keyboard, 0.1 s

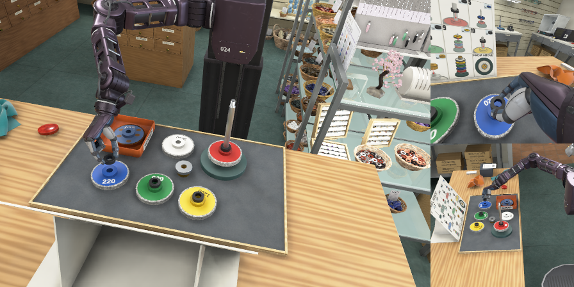R -228 587 578, 36 86 -37, -72 0 -69, 15, tips 13 18 105, 13 54 105, 6 38 53, -9 36 47, -18 35 43. Base. Camera 661, 6 66 75, 100 -10 0

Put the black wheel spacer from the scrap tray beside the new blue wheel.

> f9 s2 x15
